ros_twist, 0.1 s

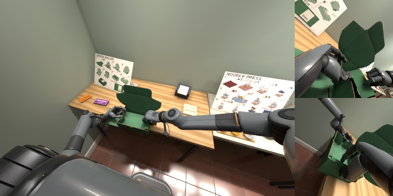R 437 118 867, 11 22 -97, 12 97 23, 10, tips 15 28 121, 25 64 123, 6 45 64, -14 42 56. L 451 310 866, 7 -100 2, -100 -7 -2, 16, tips 21 -24 123, 26 -71 125, 6 -44 73, -13 -41 66. Head 18 47. Camera 124 22 1454, 65 21 -73, 31 -95 0

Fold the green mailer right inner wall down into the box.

right_twist: {linear: {x: -0.017, y: 0.021, z: -0.024}, angular: {x: -0.29, y: 0.08, z: -0.01}}
right_gripper: {position: 0.000}
right_thumb: {thumb_x: 0.010, thumb_y: -0.060, thumb_z: 0.032}
right_index: {index_x: -0.001, index_y: 0.057, index_z: 0.022}
right_middle: {middle_x: 0.000, middle_y: -0.005, middle_z: 0.106}
right_ring: {ring_x: -0.001, ring_y: -0.019, ring_z: 0.099}
left_twist: {linear: {x: 0.000, y: 0.000, z: 0.000}, angular: {x: 0.00, y: 0.00, z: 0.00}}
left_gripper: {position: 0.023}
left_thumb: {thumb_x: 0.000, thumb_y: 0.000, thumb_z: 0.000}
left_index: {index_x: 0.000, index_y: 0.000, index_z: 0.000}
left_middle: {middle_x: 0.000, middle_y: 0.000, middle_z: 0.000}
left_ring: {ring_x: 0.000, ring_y: 0.000, ring_z: 0.000}
head: {pan: 0.00, tilt: 0.00}
